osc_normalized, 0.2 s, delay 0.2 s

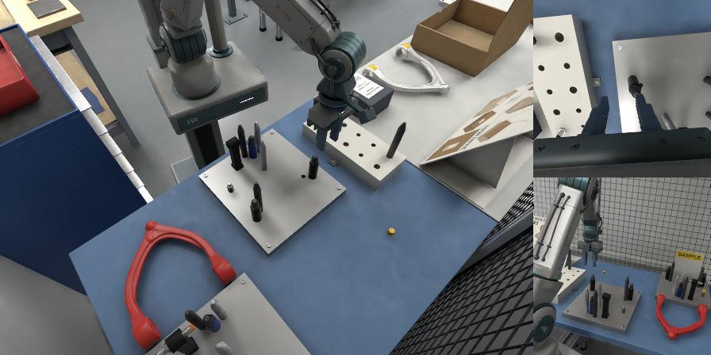R 555 180 163, 0 0 -100, 21 -98 0, 36. Camera 934 -162 711, -53 24 -81, 47 88 -4

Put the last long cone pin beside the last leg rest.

[0.085, 0.271, 0.102, 0.000, 0.000, 0.000, 0.39]
